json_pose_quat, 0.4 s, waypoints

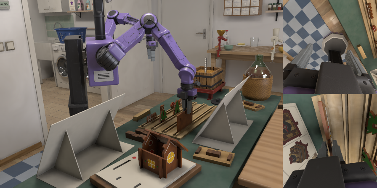R 476 -397 112, 0 0 -100, -65 76 0, 17. L 423 164 310, 0 -1 -100, -1 -100 1, 94. Camera -14 -1664 625, 18 94 -29, 98 -20 -4
{"right": {"position": [0.476, -0.397, 0.112], "rotation": [0.002, 0.349, -0.937, 0.000], "gripper": 0.017}, "left": {"position": [0.423, 0.164, 0.310], "rotation": [0.003, 1.000, -0.006, -0.001], "gripper": 0.094}}

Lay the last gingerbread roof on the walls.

{"right": {"position": [0.476, -0.397, 0.116], "rotation": [0.003, 0.348, -0.937, 0.001], "gripper": 0.008}, "left": {"position": [0.423, 0.164, 0.309], "rotation": [0.003, 1.000, -0.007, -0.001]}}
